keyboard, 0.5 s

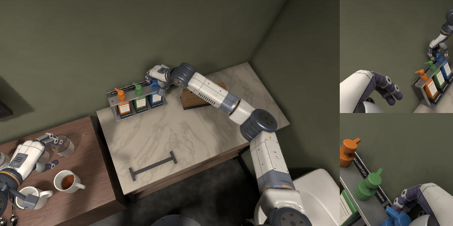R 5 882 566, -7 99 7, -75 -10 66, 42, tips 15 18 124, 24 76 125, 6 76 126, -10 40 66, -21 39 59. L -294 717 199, 28 90 34, -11 38 -92, 43, tips 15 -18 125, 24 -76 126, 6 -76 126, -10 -40 66, -21 -39 60. Camera 1055, 7 90 44, 100 -8 0

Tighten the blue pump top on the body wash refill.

R> f2 s1 L> a11 r7 s20 q3 l2
